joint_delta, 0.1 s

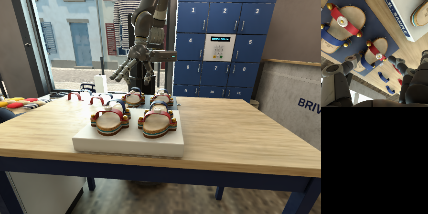R joints 21 28 -34 126 15 32 15, 325 -365 132, -1 -12 -99, -8 -99 12, 80, tips 0 -52 176, 30 124 157, 0 51 178, -30 125 157. Torso joints 853. Base. Camera 932 -823 284, -65 67 -36, 71 70 3

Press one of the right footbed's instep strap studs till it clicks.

R558486531508490477407500t500500500i500500500m500500500r500499501 B500500500
